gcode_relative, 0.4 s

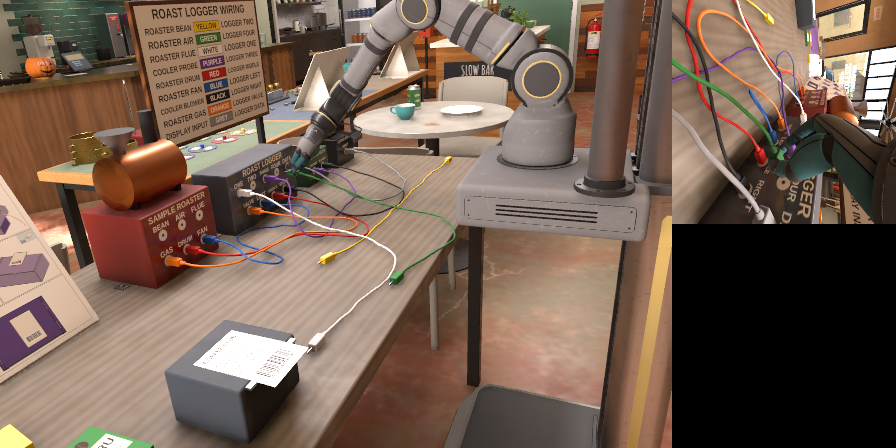R 602 18 97, 57 0 -82, 0 100 0, 3, tips 13 29 104, 13 51 105, 5 38 54. Base. Camera -44 1071 448, 43 -82 -37, -90 -43 -8

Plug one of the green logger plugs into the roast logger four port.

G91 G1 X5.4 Y-1.5 Z-0.4 A-0.2 B1.2 C0.7 S0.0
